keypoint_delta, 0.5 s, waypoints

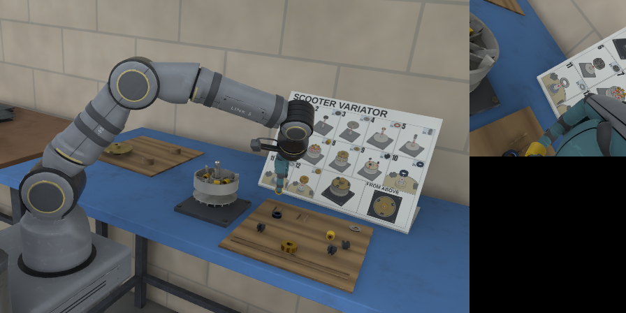R 140 364 871, 0 100 0, 12 0 99, 3, tips 13 28 104, 13 50 105, 5 37 54. Base. Camera 456, 3 32 95, 100 -9 0

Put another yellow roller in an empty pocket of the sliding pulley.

R424464535506501503490501493t501508497i501492497m500501498 B500500500
